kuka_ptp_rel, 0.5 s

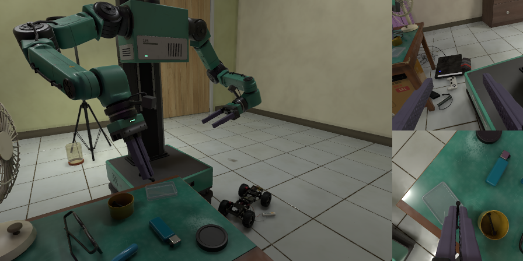R joints 38 66 -58 83 -102 49 -13, 490 -282 69, 34 16 -92, 43 -90 0, 4. L joints -10 40 -10 106 104 -83 85, 294 95 87, -20 -91 -37, -97 23 -5, 80. Torso joints 460. Camera 932 -483 318, -75 59 -29, 62 78 -1

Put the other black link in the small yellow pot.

R: PTP_REL {A1 3.69, A2 -2.80, A3 0.65, A4 -9.21, A5 -3.45, A6 6.97, A7 13.41}
R: GRIP(0.0)
